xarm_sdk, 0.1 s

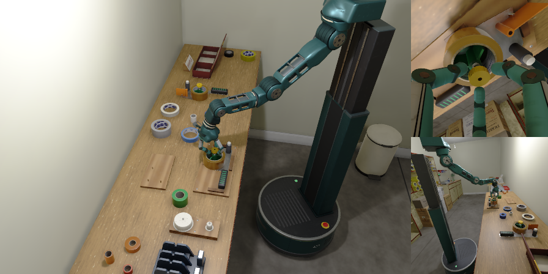R 622 62 103, -26 1 -97, -97 5 26, 41, tips 0 -29 152, 25 14 152, -25 14 152. Base. Camera 1043 1261 1290, -23 -72 -66, -96 29 1
arm.set_servo_cartesian([621.7, 62.0, 103.2, 165.2, 0.0, -92.7])
arm.set_gripper_position(238)
arm.move_thumb(0.0, -29.1, 152.3)
arm.move_index(25.0, 14.4, 152.4)
arm.move_middle(-25.0, 14.4, 152.0)
base.move(0.0, 0.0, 0.0)

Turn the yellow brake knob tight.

arm.set_servo_cartesian([621.8, 62.2, 103.5, 165.2, 0.0, -92.8])
arm.set_gripper_position(210)
arm.move_thumb(0.0, -24.1, 152.3)
arm.move_index(22.0, 12.9, 152.4)
arm.move_middle(-21.5, 12.0, 152.0)
base.move(0.1, 0.0, 0.0)
